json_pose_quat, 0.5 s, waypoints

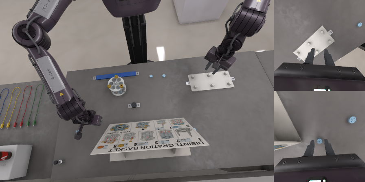R 568 -311 39, 0 0 -100, -29 -96 0, 32. L 420 337 157, 0 0 -100, -77 -64 0, 30. Base. Camera 746 -42 790, -40 -2 -92, 14 99 -9
{"right": {"position": [0.568, -0.311, 0.039], "rotation": [0.000, -0.989, 0.145, 0.002], "gripper": 0.032}, "left": {"position": [0.420, 0.337, 0.157], "rotation": [0.001, -0.904, 0.427, -0.001], "gripper": 0.030}, "base": [0.000, 0.000, 0.000]}

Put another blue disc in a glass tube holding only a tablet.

{"right": {"position": [0.567, -0.311, 0.017], "rotation": [-0.001, -0.989, 0.146, -0.003], "gripper": 0.018}, "left": {"position": [0.421, 0.337, 0.157]}}
